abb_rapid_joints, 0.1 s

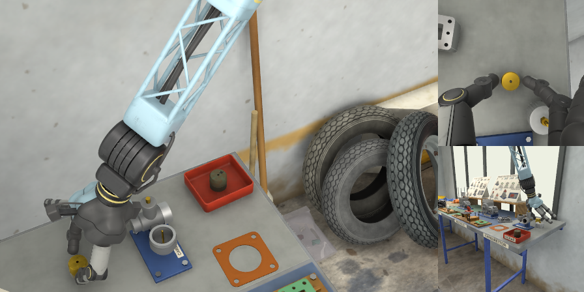R joints 30 85 29 71 98 -14 -55, 925 -155 41, 45 3 -89, 18 -98 6, 41, tips 0 -33 176, 30 123 158, 0 31 178, -30 122 159. Torso joints 793. Camera 803 567 1045, -13 -68 -72, -98 19 -1
MoveAbsJ [29.7,85.1,29.2,70.6,97.6,-13.6,-54.6], vmax, fine, tool0;
g_MoveTo 41.2;
Set_thumb [0.0,-33.4,175.6];
Set_index [30.3,123.3,158.3];
Set_middle [0.0,31.2,177.8];
Set_ring [-30.3,122.4,159.1];
Set_torso [793.3];

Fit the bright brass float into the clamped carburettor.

MoveAbsJ [29.5,85.1,28.8,70.6,97.2,-13.3,-54.0], vmax, fine, tool0;
g_MoveTo 42.2;
Set_thumb [0.0,-33.9,175.7];
Set_index [30.3,125.3,156.9];
Set_middle [0.0,31.8,178.1];
Set_ring [-30.3,125.3,156.1];
